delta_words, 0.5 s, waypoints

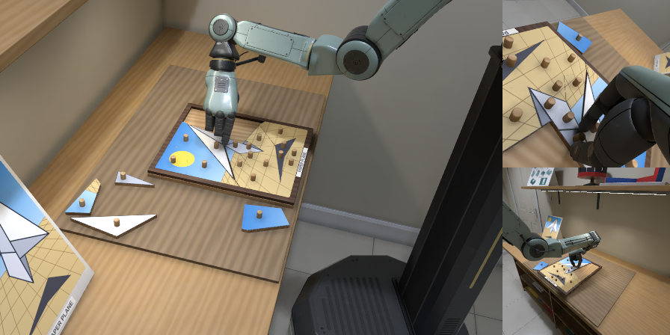R 3 843 1127, 0 100 0, -4 0 -100, 8, tips 20 35 149, 21 71 150, 8 53 80, -13 50 71. Base. Camera 895, 5 64 77, 100 -8 0

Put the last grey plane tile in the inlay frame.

R left 20 up 32 near 14 cw 14 open 7t500497500i499509499m500499508r500498507 B500500500
